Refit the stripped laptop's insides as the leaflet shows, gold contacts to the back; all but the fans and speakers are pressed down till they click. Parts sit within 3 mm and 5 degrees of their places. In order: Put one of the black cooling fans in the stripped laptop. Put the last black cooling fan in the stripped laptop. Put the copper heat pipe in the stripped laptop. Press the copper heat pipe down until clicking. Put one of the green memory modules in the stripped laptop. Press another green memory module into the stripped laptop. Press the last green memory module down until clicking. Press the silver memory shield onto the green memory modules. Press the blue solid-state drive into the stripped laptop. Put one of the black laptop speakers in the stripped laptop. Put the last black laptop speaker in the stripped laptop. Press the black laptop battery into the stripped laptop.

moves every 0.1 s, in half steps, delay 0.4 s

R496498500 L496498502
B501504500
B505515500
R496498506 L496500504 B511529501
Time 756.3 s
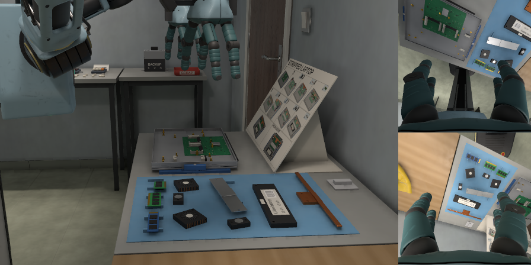C516 R505525449500600500456500590112t519434631i519566631m481566631r481434631e455480392 L491529531500600500544500410112t519566631i519434631m481434631r481566631e438486586

B515541501
B518550501
B519555501
B519554501
B517548501
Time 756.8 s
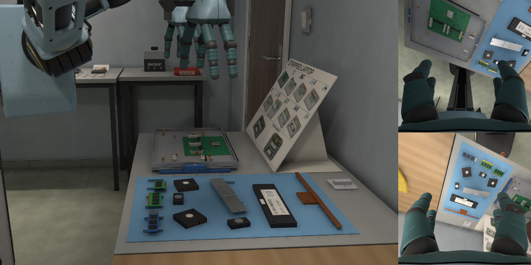C516 R504525456500600501456499590112t519434631i519566631m481566631r481434631e454480398 L490529539500600501544501410112t519566631i519434631m481434631r481566631e437486593

B514538501
B509526501
B504513501
hold
hold
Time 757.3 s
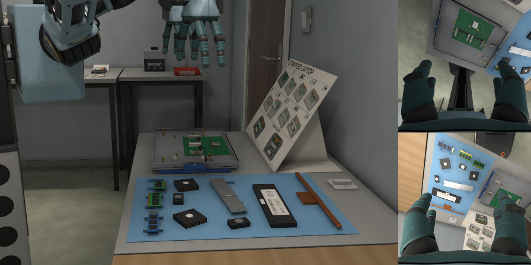C516 R501524488500600500456500590112t519434631i519566631m481566631r481434631e451480428 L486529571500600500544500410112t519566631i519434631m481434631r481566631e434486622

hold
hold
hold
hold
hold
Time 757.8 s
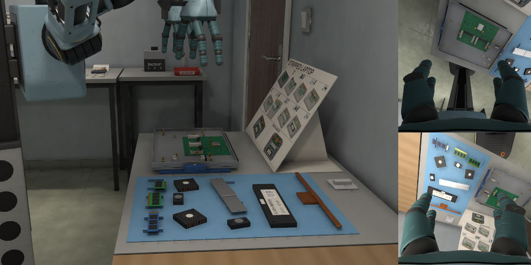C516 R500525492500600500456500590112t519434631i519566631m481566631r481434631e451480435 L485529575500600501544501410112t519566631i519434631m481434631r481566631e433485630

hold
hold
hold
hold
E499500
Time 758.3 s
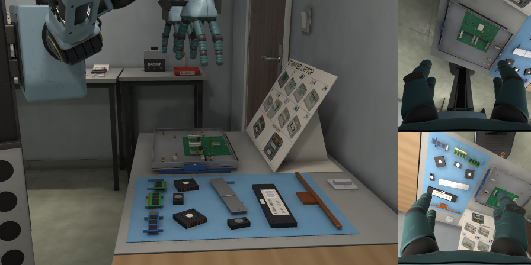C516 R500525493500600500455500590112t519434631i519566631m481566631r481434631e451480435 L485529575500600500544500410112t519566631i519434631m481434631r481566631e433486630

E486495
E459486
E431477
E415471
E421474
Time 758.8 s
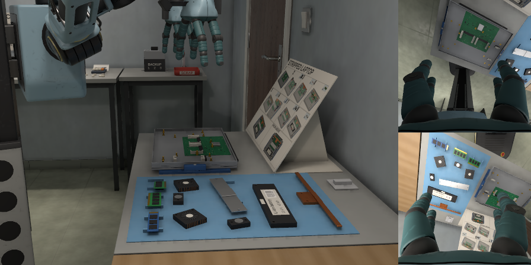C516 R500525493500600500456500590112t519434631i519566631m481566631r481434631e451480435 L485529575500600500544500410112t519566631i519434631m481434631r481566631e433486630

E447482
hold
hold
hold
hold
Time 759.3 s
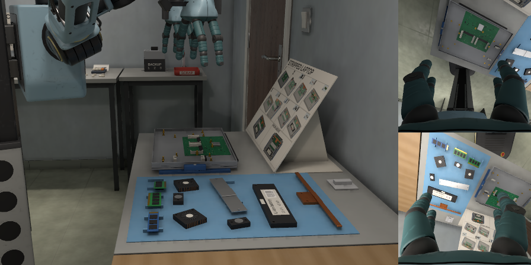C516 R500525493500600500456500590112t519434631i519566631m481566631r481434631e451480435 L485529575500600500544501410112t519566631i519434631m481434631r481566631e433486630

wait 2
R493530503500482500500t500506500i500494500m500494500r500506500 L478498511
R490564506500462500500t500512500i500488500m500488500r500512500 L456500524
R487602510500440500500t500511500i500489500m500489500r500511500 L417500546
R485624510499426498500t500511500i500489500m500489500r500511500 L382500567
R481638512499416498500t500511500i500489500m500489500r500511500 L346498588
